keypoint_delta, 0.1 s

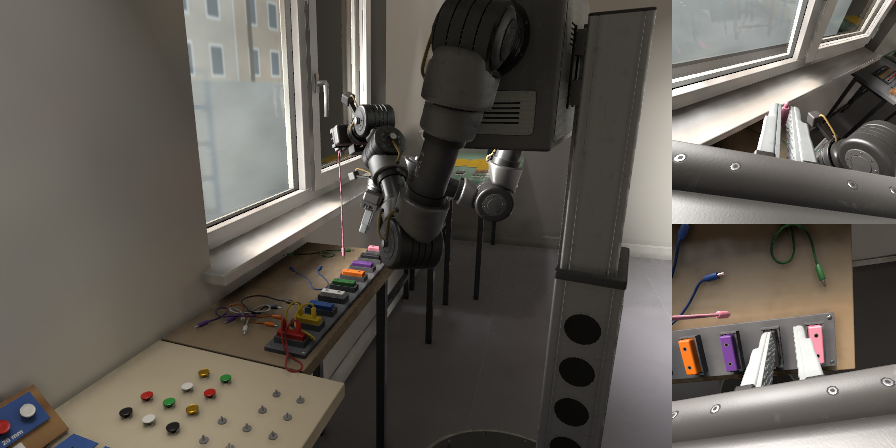R 76 388 1328, -29 95 10, 30 -1 96, 22. L 11 138 1240, -35 36 86, 93 0 38, 8. Base. Camera 1235, -1 27 96, 100 2 0

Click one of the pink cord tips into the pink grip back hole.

L500500500493500497507500503 B500500500
